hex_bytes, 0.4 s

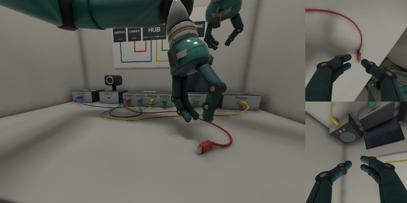R 264 -138 428, 48 63 62, -79 0 61, 20, tips 0 -19 145, 12 18 147, -12 18 147. L 93 67 199, 18 95 -26, 40 -31 -86, 23, tips 0 21 146, 12 -19 147, -12 -19 146. Base. Head 28 12. Camera 983, 0 21 98, 100 0 0

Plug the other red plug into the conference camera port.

800800800800800800D768008008008008008008008008007F77F08CD7C57E3663D1F800800800800800800800800800800800800800800
